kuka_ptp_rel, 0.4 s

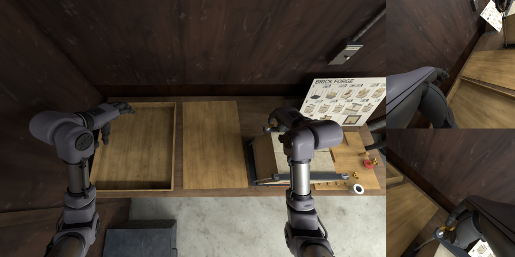R joints 4 19 123 19 -86 5, 476 -320 312, 3 0 -100, 99 11 3, 3, tips 14 34 124, 21 59 126, 5 45 63, -12 43 56, -28 40 51. L joints 9 20 131 36 -100 -8, 450 271 361, 0 0 -100, -86 50 0, 96, tips 15 25 117, 27 -118 116, 5 -119 117, -17 -119 114, -42 -113 95. Torso joints 786. Base. Head 0 68. Camera 216 0 934, 37 0 -93, 0 -100 0

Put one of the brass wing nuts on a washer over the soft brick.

R: PTP_REL {A1 -0.26, A2 -0.66, A3 -0.29, A4 -0.55, A5 0.41, A6 -0.44}
R: GRIP(0.0)
L: PTP_REL {A1 -0.01, A2 0.11, A3 0.01, A4 0.08, A5 0.04, A6 0.05}
